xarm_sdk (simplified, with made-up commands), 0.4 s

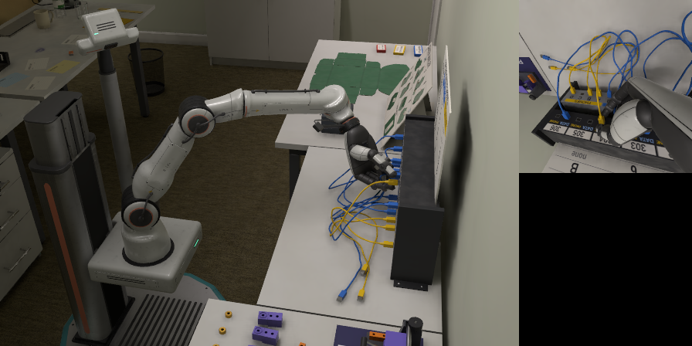R 810 78 192, 77 -63 -3, 1 6 -100, 8, tips 21 45 176, 22 88 178, 9 62 102, -14 58 90, -30 55 84. Base. Camera 818 -1356 1144, -22 81 -55, 97 24 -3
arm.set_servo_cartesian([810.2, 78.3, 191.7, -91.6, 2.9, -129.3])
arm.set_gripper_position(51)
arm.move_thumb(21.0, 45.2, 176.3)
arm.move_index(22.1, 87.6, 178.1)
arm.move_middle(9.1, 61.6, 101.8)
arm.move_ring(-14.1, 58.4, 90.0)
arm.move_little(-30.4, 54.9, 84.5)
base.move(0.0, 0.0, 0.0)

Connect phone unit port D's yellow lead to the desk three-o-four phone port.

arm.set_servo_cartesian([801.5, 75.1, 190.3, -91.2, 1.9, -130.2])
arm.set_gripper_position(33)
arm.move_thumb(21.1, 49.9, 177.0)
arm.move_index(21.6, 85.9, 178.5)
arm.move_middle(8.9, 62.4, 108.3)
arm.move_ring(-14.1, 57.5, 93.3)
arm.move_little(-30.2, 55.4, 85.9)
base.move(0.0, 0.1, 0.0)
